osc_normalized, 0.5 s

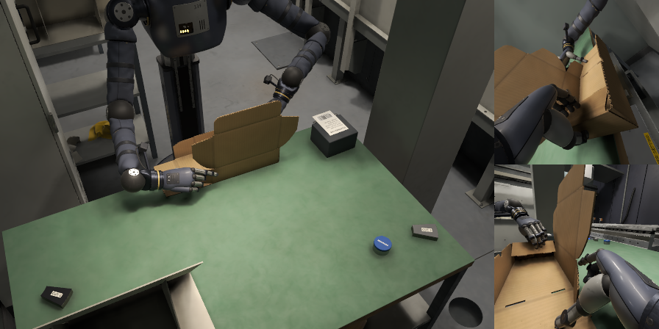R 567 -166 42, -24 72 -65, 63 63 45, 74, tips 18 -17 121, 15 101 125, 6 43 74, -10 40 66, -21 39 60. L 508 91 62, 31 -19 -93, -21 94 -26, 44, tips 15 -18 125, 21 -77 125, 4 -77 125, -13 -72 122, -28 -74 109. Base. Camera 1567 -479 1150, -63 30 -71, 43 90 0

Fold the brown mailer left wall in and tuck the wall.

[-0.015, -0.261, 0.051, -0.157, 0.057, -0.112, 0.12, 0.023, 0.246, 0.073, 0.003, -0.143, 0.020, 0.000, 0.000, -0.016, 0.000, 0.000, -0.016, 0.000, -0.001, -0.014, -0.002, 0.004, -0.001, 0.000, 0.000, 0.000, 0.46, 0.000, -0.007, -0.003, 0.000, 0.010, -0.001, 0.000, 0.007, -0.001, 0.000, 0.013, 0.000, 0.003, 0.010, 0.000, 0.000, 0.000, 0.000]
